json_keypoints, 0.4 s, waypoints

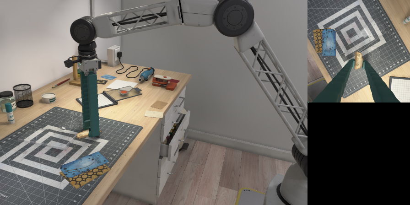R 947 359 807, 0 0 -100, 86 -51 0, 43. Camera 295 1148 1412, 38 -82 -43, -90 -44 5
{"arm": {"points": [947.0, 358.7, 927.1, 920.1, 374.6, 807.1, 973.9, 342.6, 807.1]}}

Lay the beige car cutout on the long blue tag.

{"arm": {"points": [947.2, 358.9, 954.3, 920.5, 374.8, 834.4, 973.8, 343.1, 834.3]}}
